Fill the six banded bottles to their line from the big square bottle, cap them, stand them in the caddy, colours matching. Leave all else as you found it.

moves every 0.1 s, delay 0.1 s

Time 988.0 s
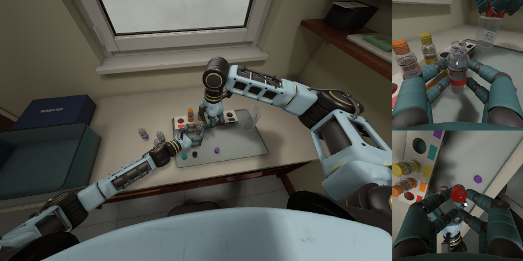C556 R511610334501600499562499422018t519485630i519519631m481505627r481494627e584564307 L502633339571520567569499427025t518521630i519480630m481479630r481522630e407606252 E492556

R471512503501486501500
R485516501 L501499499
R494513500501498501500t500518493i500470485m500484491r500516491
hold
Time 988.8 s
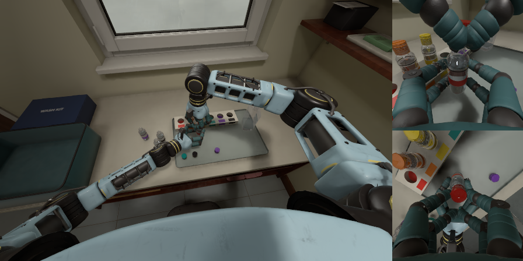C556 R500615336500600500575500434018t519485631i519519631m481505627r481494627e572565310 L503633339571520567569499427025t518521630i519480630m481479630r481522630e407606252 E492556

Rr500514492
R501500499
Rt500516493i500472486
hold
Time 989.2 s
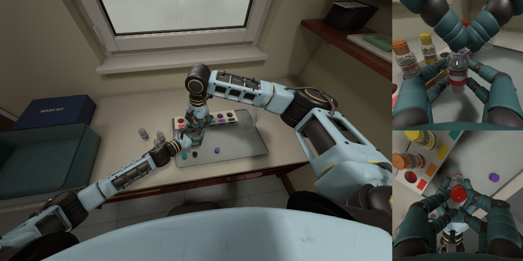C556 R501615336500600500575500434018t519485631i519519631m481505627r481494627e572565310 L503633339571520567569499427025t518521630i519480630m481479630r481522630e407606252 E492556

R501499499
hold
hold
hold
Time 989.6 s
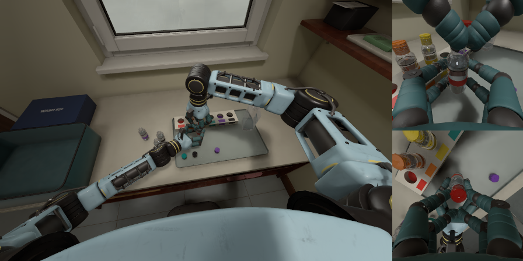C556 R501615336500600500575500434018t519485631i519519631m481505627r481494627e573565310 L503633339571520567569499427025t518521630i519480630m481479630r481522630e407606252 E492556

R500500499
R498501499
R498502499499500500500
R498503499
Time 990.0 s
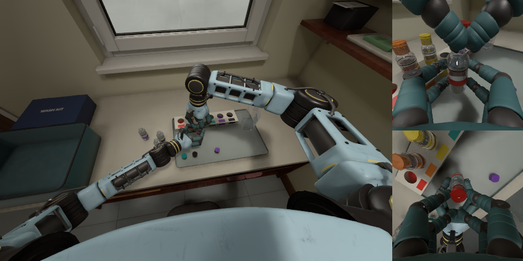C556 R500615336500600500575500434018t519485631i519519631m481505627r481494627e573565310 L503633339571520567569499427025t518521630i519480630m481479630r481522630e407606252 E492556

R499505499
R500506499
R500506499
R501506499
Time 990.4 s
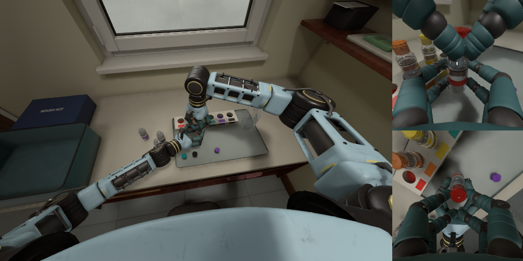C556 R500617336500600499575500434018t519485631i519519631m481505627r481494627e572566310 L503633339571520567569499427025t518521630i519480630m481479630r481522630e407606252 E492556

R501505499
R501505499
R500504499t500518493i500471486r500515492
R500499499 L500499499
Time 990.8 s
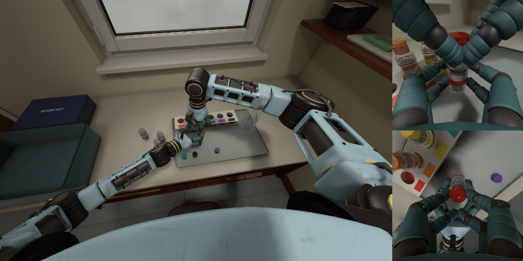C556 R500618336500600499575500434018t518484631i519518631m481505627r481494627e572567310 L503633339571521567569499427025t518521630i519480630m481479630r481522630e407606252 E492556

Rm500485491r500516491
hold
hold
hold
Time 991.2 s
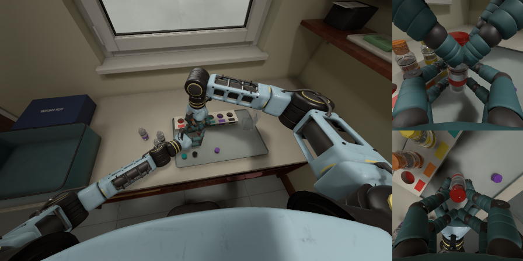C556 R500618336500600499575500434018t518484631i519518631m481505627r481494627e572567310 L503633339571520567568499427025t518521630i519480630m481479630r481522630e407606252 E492556

hold
R500500499500502500500
R499500501500514500500
R498500503500528500500
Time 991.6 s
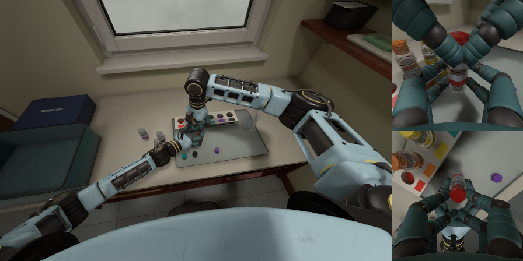C556 R500618336500600499574500433018t518484631i519518631m481505627r481494627e572567310 L503633339571521567568499427025t518521630i519480630m481479630r481522630e407606252 E492556

R497500506500546499500r500515492
R497500509500559499500
R498500510501568499500
R500500511501571500500
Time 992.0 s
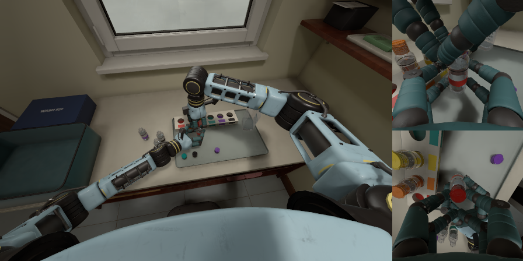C556 R499618338500600499529499404018t518484631i519518631m481505627r481494627e570568310 L503633339571521567568499427025t518521630i519480630m481479630r481522630e407606252 E492556

R503500511501572500500 Li500524490m500525490r500476490
R506500510501571500500e499505499
R508500509500571500500e500504499
R510500507500572500500t500517493i500472486m500486492r500514492
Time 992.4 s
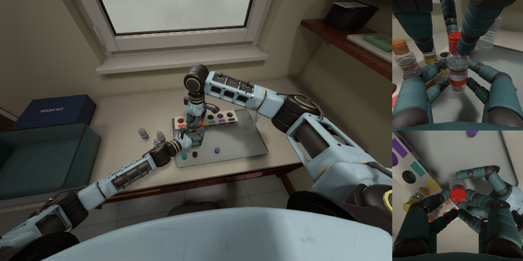C556 R500618342500600500447500415018t518484631i519518631m481505627r481494627e568571310 L503633339571521567568499427025t518521630i519480630m481479630r481522630e407606252 E492556

R511500505500572500500
R512500503500572499500
R513500500500572499500
R513500498501572499500
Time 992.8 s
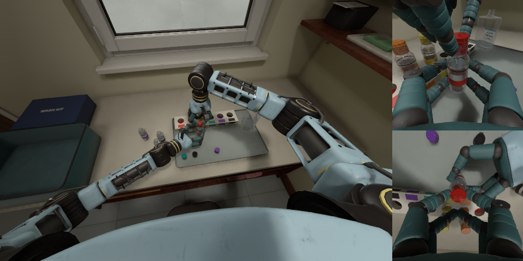C556 R503618344500600499401500484018t518484631i519519631m481505627r481494627e570573308 L503633339571521567568499427025t518521630i519480630m481479630r481522630e407606252 E492556

R512500495501571499500
R511500492501571500500e508510494
R509500490500571500500e509506495
R508500489500572500500e510502496
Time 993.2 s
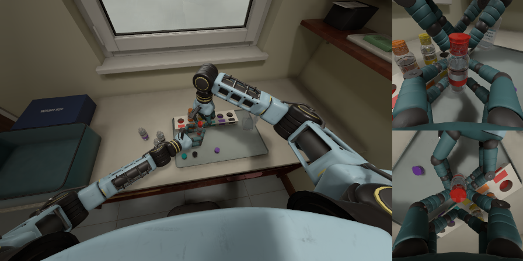C556 R507619343500600500422500563018t518484631i519519631m481505627r481494627e572577306 L503633339571521567568499427025t518521630i519480630m481479630r481522630e407606252 E492556

R505500488500572500500e507503497
R503500487500572499500e507499498
R500500486500572499500e503502498
R497500487500571500500e502498500
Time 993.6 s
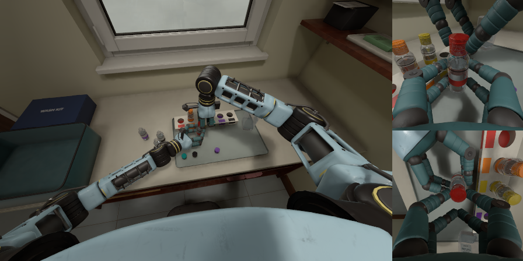C556 R509619339500600500496500600018t518484631i519519631m481505627r481494627e575578305 L503633339571521567568499427025t518521630i519480630m481479630r481522630e407606252 E492556

R495500487500571500500e499501500
R493500489500571500500e497496503
R491500491500572500500e494500502
R489500493500570500500e492503501
